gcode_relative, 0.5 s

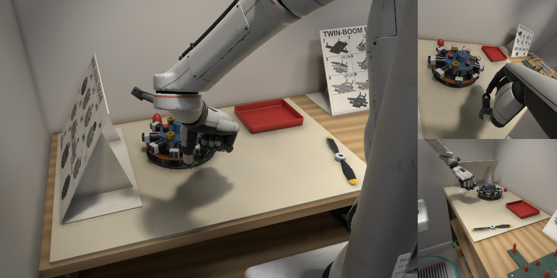R 511 172 96, 12 7 -99, 62 -78 2, 8, tips 24 45 155, 25 84 157, 9 63 91, -15 59 82, -31 58 74. Base. Camera -248 370 628, 82 -24 -52, -29 -96 -2

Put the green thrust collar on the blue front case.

G91 G1 X104.6 Y3.3 Z42.9 A-0.2 B0.0 C15.6 S0.0
